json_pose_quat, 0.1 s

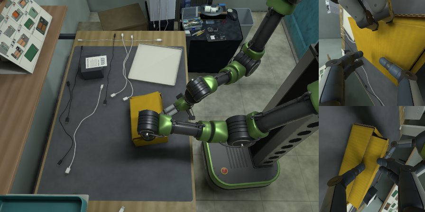R 554 34 915, 75 20 -63, 49 47 74, 28, tips 0 -24 144, 12 19 143, -12 24 146. L 646 46 926, 11 -73 -67, -10 66 -74, 36, tips 0 25 145, 12 -28 147, -12 -27 147. Base. Camera 611 546 1890, -3 -51 -86, -100 8 -1
{"right": {"position": [0.554, 0.034, 0.915], "rotation": [0.316, 0.426, 0.795, 0.293], "gripper": 0.028, "thumb": [0.000, -0.024, 0.144], "index": [0.012, 0.019, 0.143], "middle": [-0.012, 0.024, 0.146]}, "left": {"position": [0.646, 0.046, 0.926], "rotation": [0.033, -0.067, 0.912, -0.404], "gripper": 0.036, "thumb": [0.000, 0.025, 0.145], "index": [0.012, -0.028, 0.147], "middle": [-0.012, -0.027, 0.147]}, "base": [0.000, 0.000, 0.000]}

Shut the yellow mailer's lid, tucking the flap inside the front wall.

{"right": {"position": [0.557, 0.034, 0.913], "rotation": [0.315, 0.430, 0.795, 0.289], "gripper": 0.041, "thumb": [0.000, -0.029, 0.145], "index": [0.012, 0.032, 0.148], "middle": [-0.012, 0.028, 0.147]}, "left": {"position": [0.645, 0.047, 0.922], "rotation": [0.031, -0.069, 0.912, -0.404], "gripper": 0.047, "thumb": [0.000, 0.037, 0.147], "middle": [-0.012, -0.028, 0.147]}}
